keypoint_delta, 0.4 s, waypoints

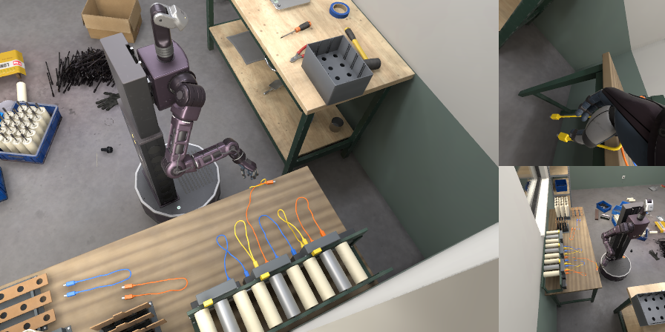R 114 1525 790, -2 91 -41, 100 2 -1, 21, tips 12 22 104, 20 56 105, 5 56 105, -8 34 55, -18 33 50. Base. Camera 2232, 7 87 49, 100 -8 0

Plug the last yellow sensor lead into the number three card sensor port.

R473528519538472447528471463t500500500r500500500l500500500
